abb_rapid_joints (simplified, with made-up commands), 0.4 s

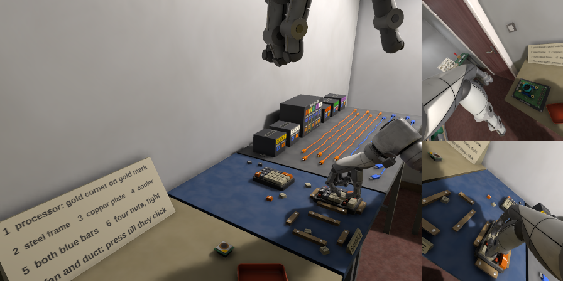R joints -35 13 -25 134 -35 -84 71, 272 -325 47, 0 1 -100, 59 -81 -1, 2, tips 18 38 122, 19 64 123, 7 48 73, -10 44 65. L joints 98 46 -63 85 -108 88 -121, 672 48 521, 0 0 -100, -100 0 0, 104, tips 9 10 133, 25 -112 135, 6 -113 135, -11 -113 131. Torso joints 862. Base. Camera 874 288 542, -28 -89 -36, -95 32 -4
T_ROB_R: MoveAbsJ [-34.7,13.4,-24.5,133.5,-34.6,-84.4,71.3], v10, fine, tool0;
T_ROB_R: g_MoveTo 2.3;
T_ROB_R: Set_thumb [17.5,37.6,122.2];
T_ROB_R: Set_index [18.9,64.5,123.4];
T_ROB_R: Set_middle [7.3,47.7,72.9];
T_ROB_R: Set_ring [-10.5,44.4,64.7];
T_ROB_L: MoveAbsJ [97.9,45.8,-62.7,84.9,-108.5,87.9,-121.1], v10, fine, tool0;
T_ROB_L: g_MoveTo 103.7;
T_ROB_L: Set_thumb [8.8,9.9,133.1];
T_ROB_L: Set_index [24.9,-112.5,134.8];
T_ROB_L: Set_middle [6.5,-112.6,135.3];
T_ROB_L: Set_ring [-11.4,-113.1,131.3];
Set_torso [861.9];
Set_base [0.0,0.0,0.0];

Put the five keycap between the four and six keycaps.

T_ROB_R: MoveAbsJ [-36.1,12.6,-20.9,132.6,-34.7,-84.4,74.4], v80, fine, tool0;
T_ROB_R: g_MoveTo 0.0;
T_ROB_R: Set_thumb [17.3,40.3,121.3];
T_ROB_R: Set_index [19.4,61.3,122.0];
T_ROB_R: Set_middle [7.3,47.9,72.9];
T_ROB_R: Set_ring [-10.5,44.4,64.5];
T_ROB_L: MoveAbsJ [98.0,45.7,-62.7,84.8,-108.5,87.9,-121.1], v10, fine, tool0;
Set_base [0.0,-0.1,0.0];
